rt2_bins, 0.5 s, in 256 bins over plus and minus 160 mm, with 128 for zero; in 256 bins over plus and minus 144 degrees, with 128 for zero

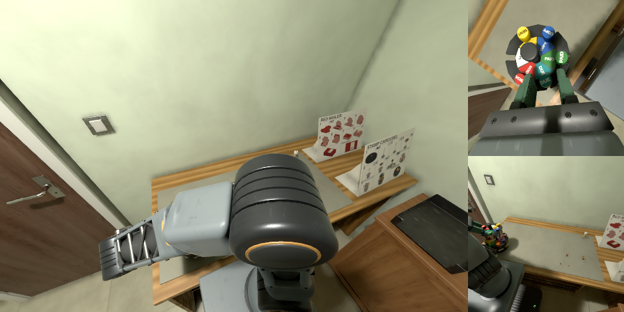R 287 215 256, 43 -48 -77, -75 -66 -1, 38. Base. Camera 18 136 764, 70 -27 -66, -37 -93 0

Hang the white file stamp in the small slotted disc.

0 130 90 180 128 128 99 151 128 128 128
